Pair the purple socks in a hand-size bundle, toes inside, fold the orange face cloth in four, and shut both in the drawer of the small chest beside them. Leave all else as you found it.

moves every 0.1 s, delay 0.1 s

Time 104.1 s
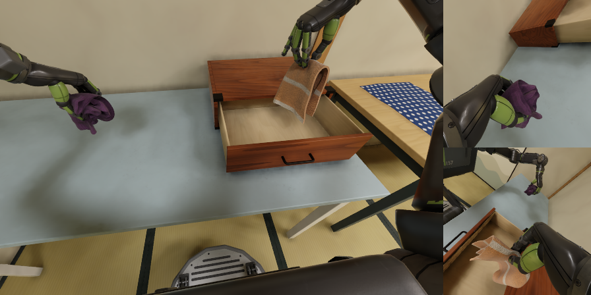C549 R554542363500600500401500485004t515527624i521546624m504547626r488547622l473588610e594525307 L407565342500600500463500407037t520480625i521428625m504428625r487428622l473426609e372552257 E492549

B500498500
B499496500
B499494500
B500493500
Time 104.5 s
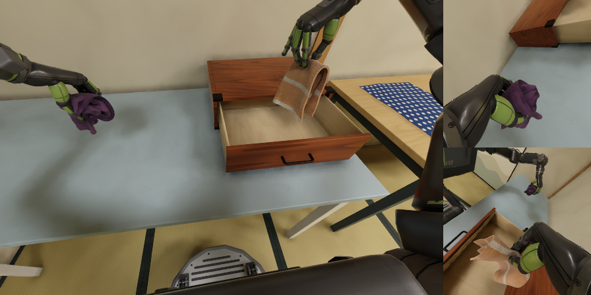C549 R554542363500600500401500485004t515527624i521546624m504547626r488547622l473588610e595525307 L407566342500600500463500407037t520480625i521428625m504428625r487428622l473426609e372552257 E492549

B500492500
B500491500
B499490500
B499490500
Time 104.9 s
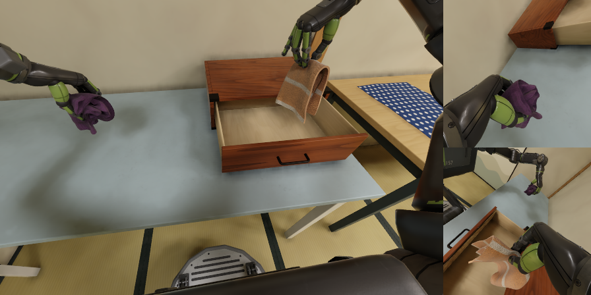C549 R554542363500600500401500485004t515527624i521546624m504547626r488547622l473588610e595525307 L407566342500600500463500407037t520480625i521428625m504428625r487428622l473426609e372552257 E492549

B499490500
B500490500
B500490500
B500490500
